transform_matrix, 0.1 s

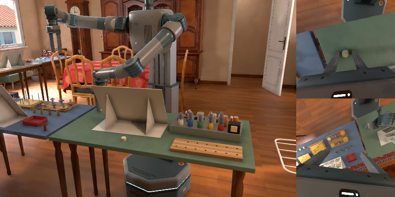R 519 -462 1236, 0 0 -100, 26 97 0, 128. L 393 -194 816, 0 0 -100, -23 97 0, 52. Base. Camera 1523 1029 1394, -78 -56 -29, -58 81 -2
right matrix: -0.966 0.260 -0.004 0.519 0.260 0.966 0.001 -0.462 0.004 0.000 -1.000 1.236; gripper: 0.128
left matrix: -0.974 -0.225 -0.004 0.393 -0.225 0.974 0.002 -0.194 0.003 0.003 -1.000 0.816; gripper: 0.052
base: 0.000 0.000 0.000

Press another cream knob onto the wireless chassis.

right matrix: -0.966 0.260 -0.004 0.519 0.260 0.966 0.002 -0.462 0.004 0.000 -1.000 1.236
left matrix: -0.974 -0.226 -0.002 0.394 -0.226 0.974 -0.001 -0.195 0.003 -0.001 -1.000 0.815
